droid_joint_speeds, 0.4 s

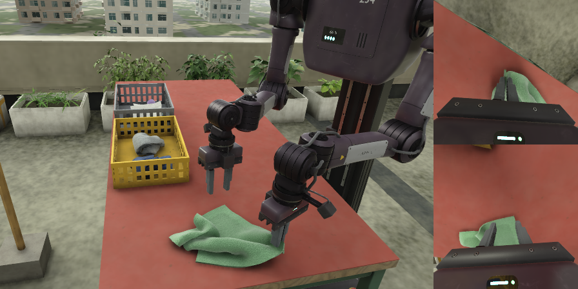R joints 3 0 -21 98 34 -96 93, 458 -119 871, 7 7 -100, -96 27 -5, 41. L joints 11 -3 -19 86 20 -98 84, 493 106 865, -1 -3 -100, 100 -8 -1, 4. Torso joints 835. Base. Camera 1001 380 1391, -64 -61 -47, -71 70 5

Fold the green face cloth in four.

[0.09, -0.07, 0.09, -0.14, -0.77, -0.10, 0.26, 0.62, 0.00, 0.00, 0.00, 0.00, 0.00, 0.00, 0.00, 1.00, 0.001, 0.000, 0.000, 0.000]
